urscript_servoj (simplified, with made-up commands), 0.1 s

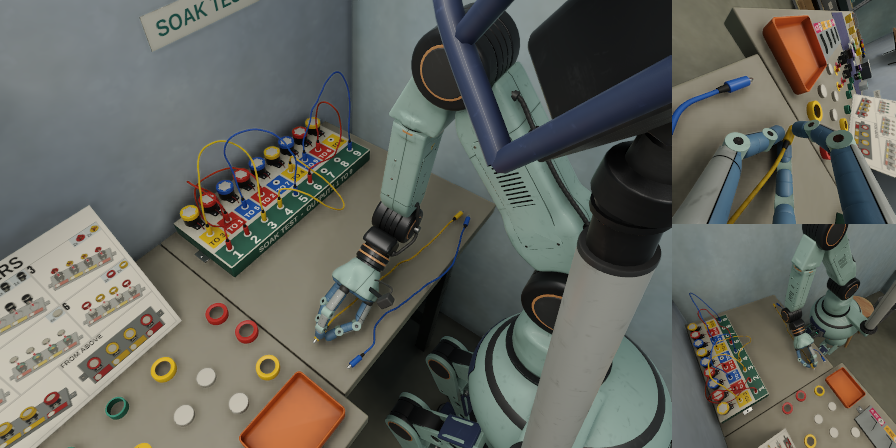R joints -1 23 141 89 57 -115, 273 217 23, 1 84 -54, 86 27 43, 12, tips 0 -8 146, 16 10 148, -13 8 147. Torso joints 169. Base. Camera -1 489 781, 43 -49 -76, -77 -64 -3
servoj([-0.0207, 0.4092, 2.4617, 1.5546, 0.9907, -2.0150])
rq_move(234)
set_thumb([0.000, -0.008, 0.146])
set_index([0.016, 0.010, 0.148])
set_middle([-0.013, 0.008, 0.147])
set_torso([0.169])
set_base([0.000, 0.000, 0.0000])

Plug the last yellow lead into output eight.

rq_move(235)
set_thumb([0.000, -0.008, 0.145])
set_index([0.015, 0.008, 0.147])
set_middle([-0.012, 0.007, 0.147])
